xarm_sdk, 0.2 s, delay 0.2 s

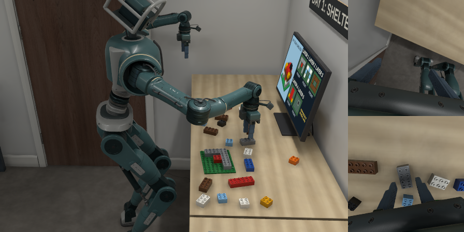R 510 -304 58, 0 -1 -100, 11 -99 1, 44. L 332 399 202, 1 0 -100, 0 -100 0, 110. Base. Camera 3 -1720 934, 11 87 -47, 99 -13 -1
right.set_servo_cartesian([509.7, -303.6, 57.6, 179.7, 0.2, 6.4])
right.set_gripper_position(337)
left.set_servo_cartesian([331.9, 398.5, 201.6, -179.9, -0.4, 0.0])
left.set_gripper_position(850)
base.move(0.0, 0.0, 0.0)

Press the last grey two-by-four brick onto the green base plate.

right.set_servo_cartesian([510.2, -303.3, 54.2, 179.6, -0.2, 4.4])
left.set_servo_cartesian([331.8, 398.4, 201.7, -179.9, -0.4, 0.0])
base.move(-0.1, 0.0, 0.0)
